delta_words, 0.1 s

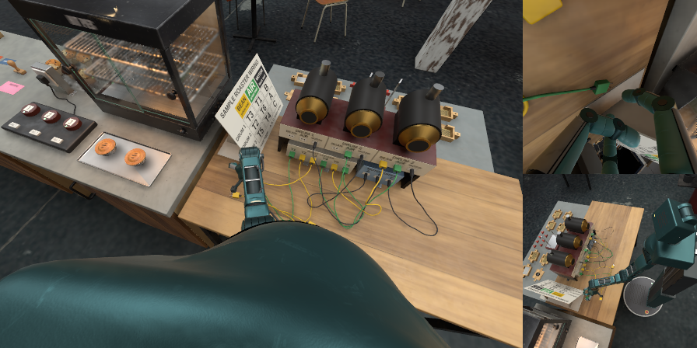R -82 799 496, -29 72 63, -31 -69 65, 42, tips 0 30 106, 26 15 152, -25 15 153. Base. Head 19 60. Camera 852, 0 87 50, 100 0 0

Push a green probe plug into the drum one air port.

R left 1 down 7 near 1 ccw 1 close 1t500500499i500500500m500500500
